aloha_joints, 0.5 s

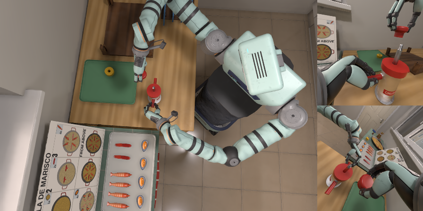R joints 101 111 -54 114 138 -83 27, 493 -331 230, 0 -1 -100, 86 50 -1, 37, tips 13 14 105, 20 64 105, 5 63 105. L joints 92 15 -47 73 107 -60 49, 531 -221 101, -54 -57 -61, -70 71 -4, 8, tips 13 -28 104, 17 -47 105, 3 -49 105. Torso joints 91. Base. Camera 648 -43 1067, -14 -16 -98, -75 66 0
[1.599, 0.268, -0.816, 1.271, 1.859, -1.055, 0.852, 0.09, 0.013, -0.028, 0.104, 0.017, -0.047, 0.105, 0.003, -0.049, 0.105, 1.771, 1.944, -0.940, 1.989, 2.416, -1.450, 0.480, 0.46, 0.013, 0.014, 0.105, 0.020, 0.064, 0.105, 0.005, 0.063, 0.105, 0.091, 0.000, 0.000, 0.000]

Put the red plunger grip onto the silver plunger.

[1.599, 0.267, -0.818, 1.271, 1.855, -1.054, 0.854, 0.00, 0.012, -0.041, 0.100, 0.017, -0.042, 0.103, 0.004, -0.041, 0.101, 1.786, 1.801, -0.893, 2.014, 2.517, -1.472, 0.362, 0.27, 0.014, 0.031, 0.102, 0.019, 0.055, 0.103, 0.005, 0.055, 0.103, 0.091, 0.000, 0.000, 0.000]
